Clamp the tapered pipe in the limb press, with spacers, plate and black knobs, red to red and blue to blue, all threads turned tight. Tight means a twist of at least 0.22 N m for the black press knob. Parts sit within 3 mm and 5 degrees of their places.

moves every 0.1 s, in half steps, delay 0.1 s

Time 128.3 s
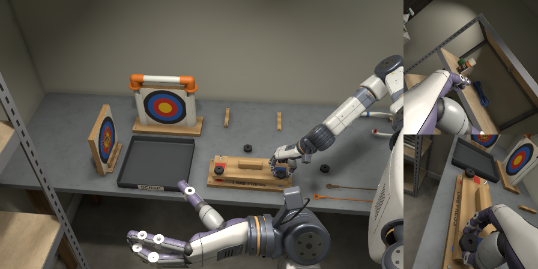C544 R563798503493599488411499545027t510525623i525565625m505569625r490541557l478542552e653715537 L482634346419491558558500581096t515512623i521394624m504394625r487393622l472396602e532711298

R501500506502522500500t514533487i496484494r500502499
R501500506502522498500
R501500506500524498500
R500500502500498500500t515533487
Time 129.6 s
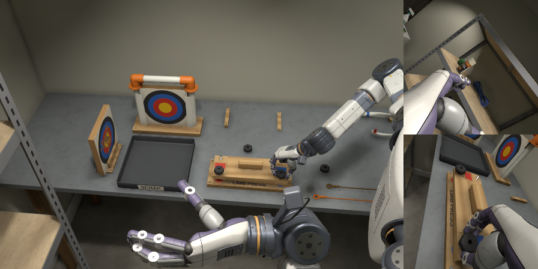C544 R563798503492599489418499557031t511523624i525567625m505570625r490543555l478542551e652717536 L482634346419491558558500581096t515512623i521394624m504394625r487393622l472396602e532711298

R497482507495504505500t502487500i500514500m500514500r500498504l500499503
R495466517487508510500t503487500i499514500m501510500
R487466543479520518500t503492500i499509500m501506500r500498507l501498506
R473476573468532527500t502499500
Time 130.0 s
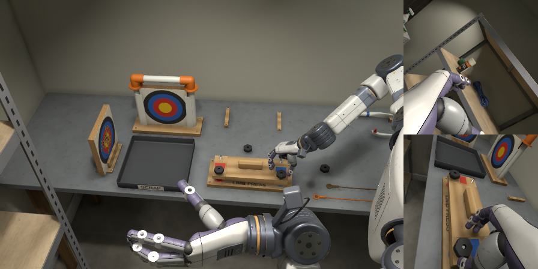C544 R562793506486598483421499561055t513511624i524581625m506582625r490541559l478540554e654714537 L482634346419491558558500581096t515512623i521394624m504394625r487393622l472396602e532711298

R468492590465540532500l500500503
R465506597467544536500r500500502l500500502
R463516595477546530500r500500502
R462520593485546523500r500500502
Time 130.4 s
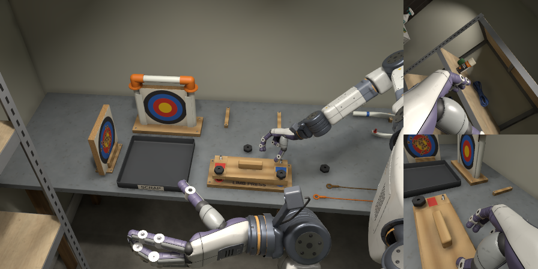C544 R554792525456585470443500582055t515512624i524581625m506581625r490541564l478540558e658709537 L482634347419491558559500581096t515512623i521394624m504394625r487393622l472396602e532711298

R459522588494544511500r500500502l501500501
R461524583500542500500
R461530575505538491500e449546496
R468540564506534485500l500500501
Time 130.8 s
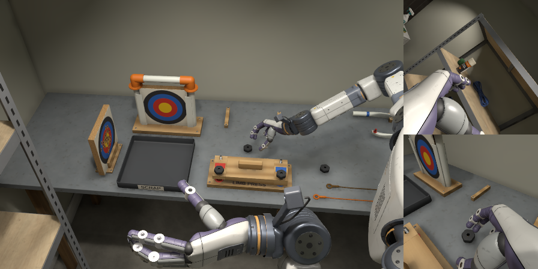C544 R544796544443581483472501596054t515512624i524581625m506581625r490541566l479539559e653719536 L482634346419491558558500581096t515512623i521394624m504394625r487393622l472396602e532711298

R476540542504524485500
R487538520502512488500
R495524507503504491500
hold
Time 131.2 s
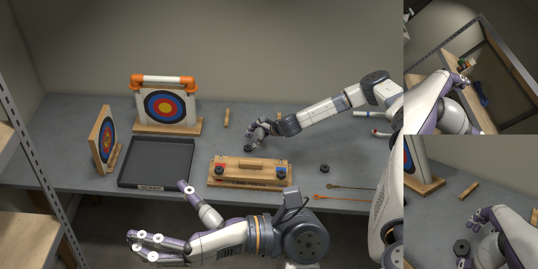C544 R540805553450586492486501599054t515512624i524581625m506581625r490541566l478539560e643727534 L482634347419491558558500581096t515512623i521394624m504394625r487393622l472396602e532711298

hold
R500500500
Rt500504500i500496500m500496500
R496508499t500505500i500495500m500495500
R491518495500498500500t500505500i500495500m500495500
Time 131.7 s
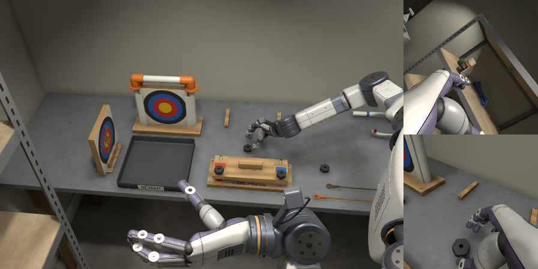C544 R540805553450587493486500599053t515513624i524581625m506581625r490541566l478539560e642728534 L482634346419491558558500581096t515512623i521394624m504394625r487393622l472396602e532711298

R489526496t500504500i500495500m500495500
R491528497t500504500i500495500m500495500
R494524499i500495500m500495500
R496518501t500504500i500495500m500495500
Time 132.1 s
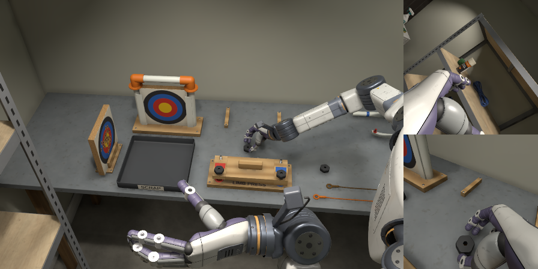C544 R538810552451587493485500599041t515518624i524574625m506574625r490541566l478539560e640731533 L482634346419491558558500581096t515512623i521394624m504394625r487393622l472396602e532711298

R496510499t500504500i500495500m500495500
Rt500504500i500495500m500495500
Rt500499500i500497500m500495500
Rt500503499m500499499
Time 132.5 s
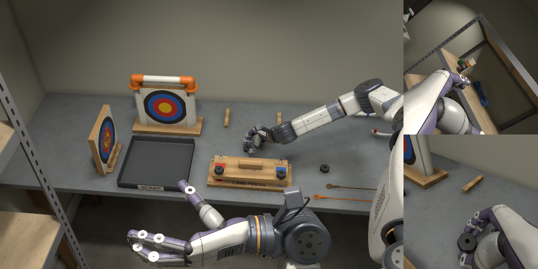C544 R537813552450587493485500599033t515521624i524569626m506569626r490541566l478539560e638733532 L482634346419491558558500581096t515512623i521394624m504394625r487393622l472396602e532711298

Rt501510498i499496499m500497498r500500498l500500498
Rt501518496i499494498m500495497r500500497l501500497
R498490498500498500500t501518496i499492497m500493497
R491476495500494500500i499491498m500492498r500500497l501501497
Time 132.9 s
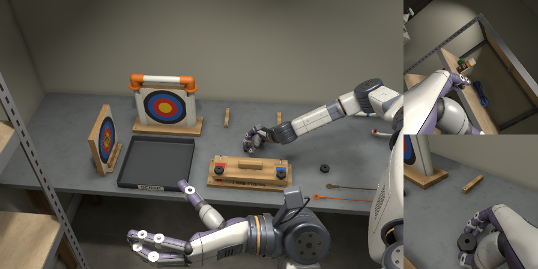C544 R537813552451587493485500599031t515522624i524568626m506568625r490541564l478539558e638733532 L482634346419491558558500581096t515512623i521394624m504394625r487393622l472396602e532711298

R477460485500486498500r500500497
R463450472500476498500l500500498
R447444462500466498500t502517496r500500497l500500498e482470513
R438444455500460498500
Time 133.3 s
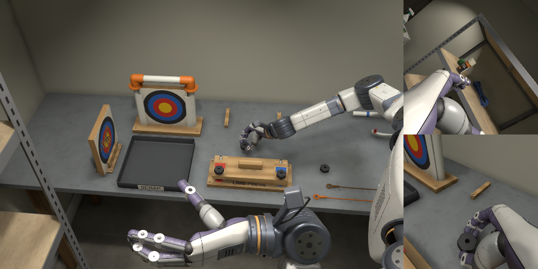C544 R533805549452587488475500597030t515523624i524568626m506567625r490541561l479540555e638730533 L482634347419491558558500581096t515512623i521394624m504394625r487393622l472396602e532711298

R434444454502458498500r500501497l500501498
R431446448502456498500
R431458448500456498500r500501498l500501498
R435476452500458498500
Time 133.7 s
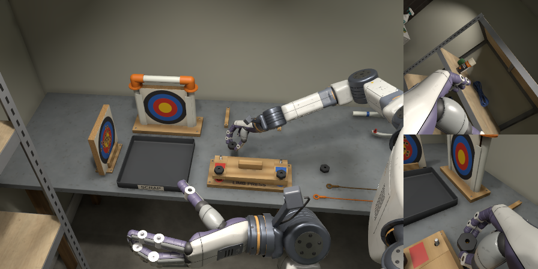C544 R519793538460588474446500584030t515523624i524568626m506567625r490541558l479541553e631725535 L482634347419491558558500581096t515512623i521394624m504394625r487393622l472396602e532711298

R452498467502470500500
R475518484502484500500r499501499l500501499
R493522493500494500500
hold
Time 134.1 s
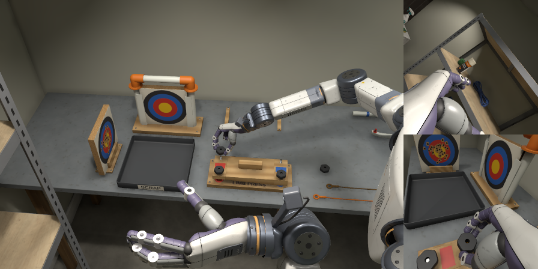C544 R509792530468589467429500570030t515523624i524568626m506567625r490542557l478542551e621724534 L482634346419491558558500581096t515512623i521394624m504394625r487393622l472396602e532711298

hold
hold
hold
hold
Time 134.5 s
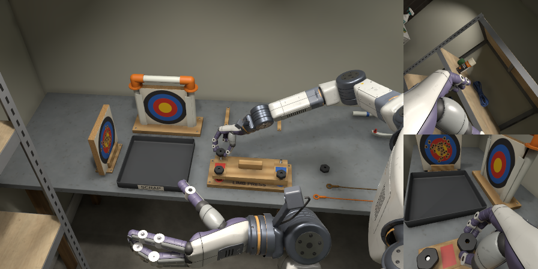C544 R509793529468588466428500570030t515523624i524568626m506567625r490542556l478542551e621725534 L482634346419491558558500581096t515512623i521394624m504394625r487393622l472396602e532711298

R500502500
R500506500
R500508500
R500508500
R500510500
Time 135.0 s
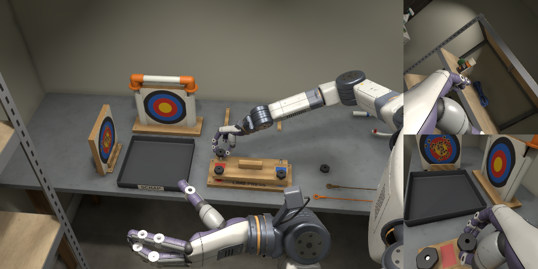C544 R509794529468588466428500570030t515523624i524568626m506567625r490542556l478542551e621725533 L482634346419491558558500581096t515512623i521394624m504394625r487393622l472396602e532711298

R500510500
R500508500e498496500
R500508500
R500508500
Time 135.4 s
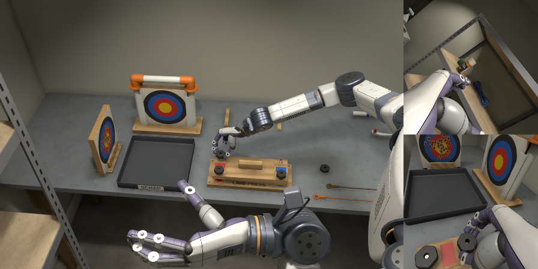C544 R509796529468588466428500570030t515523624i524568626m506567625r490542556l478542551e620726533 L482634346419491558558500581096t515512623i521394624m504394625r487393622l472396602e532711298

R502508500
Rt503517496r500501499
hold
hold
R500502498502494498500t502510498i499494498m500495498
